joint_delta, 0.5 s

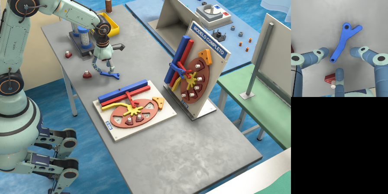R joints -15 7 114 -4 48 136, 390 105 48, 0 0 -100, -48 -88 0, 46, tips 0 -31 147, 27 15 147, -27 16 146. Torso joints 135. Base. Camera 344 -1094 1104, 14 67 -73, 98 -20 0

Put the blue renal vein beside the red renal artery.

R502511506504487494500t500499500i500500500m499500500
